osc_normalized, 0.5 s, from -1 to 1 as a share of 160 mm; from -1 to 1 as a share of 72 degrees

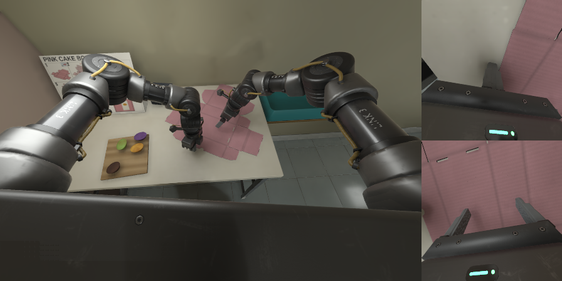R 628 -31 38, 13 35 -93, 93 -36 0, 100. L 447 105 15, -10 4 -99, 93 -36 -11, 0. Base. Head 3 60. Camera 118 4 680, 50 2 -87, 5 -100 0

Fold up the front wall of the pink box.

[-0.003, 0.005, -0.147, 0.000, 0.000, 0.000, -0.82, 0.024, -0.010, -0.035, 0.001, -0.004, 0.000, 0.99, 0.000, 0.000, 0.000, 0.000, 0.000]
